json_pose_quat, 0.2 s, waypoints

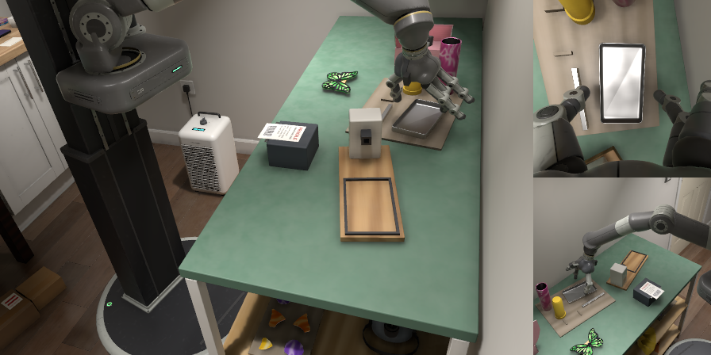R 645 515 80, 4 33 -94, 100 -6 2, 111, tips 0 -68 176, 30 124 157, 0 66 178, -30 124 157. Base. Camera 1007 -662 750, -50 62 -60, 82 56 -10
{"arm": {"position": [0.645, 0.515, 0.080], "rotation": [0.110, -0.718, -0.675, -0.129], "gripper": 0.111, "thumb": [0.000, -0.068, 0.176], "index": [0.030, 0.124, 0.157], "middle": [0.000, 0.066, 0.178], "ring": [-0.030, 0.124, 0.157]}, "base": [0.000, 0.000, 0.000]}

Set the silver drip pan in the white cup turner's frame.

{"arm": {"position": [0.646, 0.517, 0.071], "rotation": [0.112, -0.710, -0.683, -0.130], "gripper": 0.113, "thumb": [0.000, -0.069, 0.176], "middle": [0.000, 0.067, 0.178], "ring": [-0.030, 0.125, 0.156]}}
